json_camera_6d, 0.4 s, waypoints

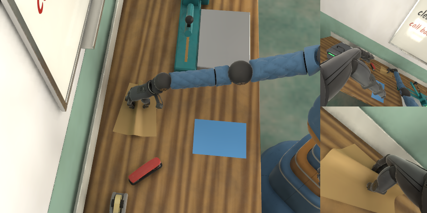R -92 -5 1688, 1 46 89, -99 -10 6, 34, tips 18 23 123, 26 73 125, 6 75 124, -15 71 121. L 462 149 980, -33 -49 81, 90 -43 11, 96, tips 17 13 122, 29 -106 123, 6 -107 125, -18 -107 121. Camera 1515, -2 -46 -89
{"right": {"position": [-0.092, -0.005, 1.688], "rotation": [-0.120, 0.884, -0.452, -0.993, -0.103, 0.062], "gripper": 0.034, "thumb": [0.018, 0.023, 0.123], "index": [0.026, 0.073, 0.125], "middle": [0.006, 0.075, 0.124], "ring": [-0.015, 0.071, 0.121]}, "left": {"position": [0.462, 0.149, 0.980], "rotation": [-0.293, -0.761, -0.578, 0.898, -0.426, 0.106], "gripper": 0.096, "thumb": [0.017, 0.013, 0.122], "index": [0.029, -0.106, 0.123], "middle": [0.006, -0.107, 0.125], "ring": [-0.018, -0.107, 0.121]}}

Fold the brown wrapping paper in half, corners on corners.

{"right": {"position": [-0.092, -0.009, 1.678], "rotation": [-0.120, 0.884, -0.452, -0.993, -0.104, 0.059], "gripper": 0.023, "thumb": [0.018, 0.029, 0.123], "index": [0.026, 0.067, 0.124], "middle": [0.006, 0.069, 0.124], "ring": [-0.015, 0.066, 0.121]}, "left": {"position": [0.462, 0.148, 0.980], "rotation": [-0.292, -0.761, -0.579, 0.899, -0.426, 0.106], "gripper": 0.096, "thumb": [0.017, 0.013, 0.122], "index": [0.029, -0.106, 0.124], "middle": [0.006, -0.107, 0.125], "ring": [-0.018, -0.107, 0.121]}}
